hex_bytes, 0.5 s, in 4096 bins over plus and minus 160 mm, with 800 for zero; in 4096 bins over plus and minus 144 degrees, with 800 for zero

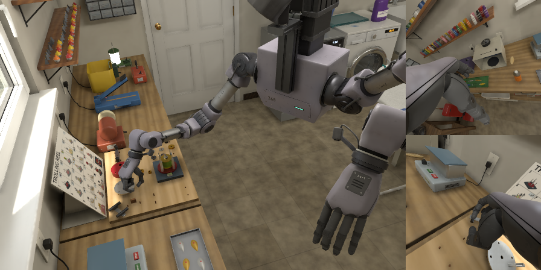R -363 1011 1020, 17 97 -19, -72 -1 -70, 8, tips 15 30 109, 22 63 110, 5 43 74, -11 40 66, -27 38 60. L 235 571 447, 0 100 0, 69 0 73, 96, tips 15 12 123, 26 -105 124, 5 -106 125, -16 -106 122, -40 -102 103. Base. Camera 1127, -4 59 81, 100 7 0

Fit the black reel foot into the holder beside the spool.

7878AD8477BB82C90DE91800800800800800800800800800800800800800800800800800800800800800000800800800800800800800800800800800800800800800800800800
